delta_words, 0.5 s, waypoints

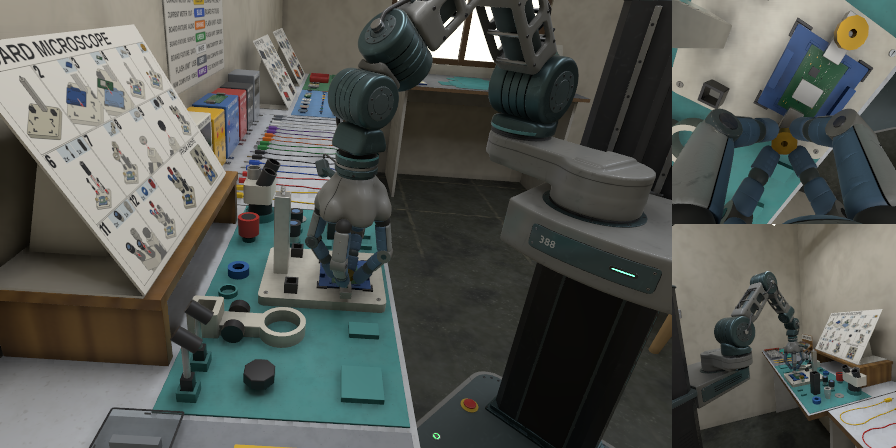R 43 373 611, 0 100 0, 96 0 -28, 21, tips 0 -20 157, 21 0 158, 0 20 157, -20 0 157. Base. Camera 1215, 3 43 90, 100 -7 0

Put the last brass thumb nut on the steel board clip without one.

R right 1 down 9 tipaway 0 close 15t500505498i494500498m498491496r506500498 B500500500
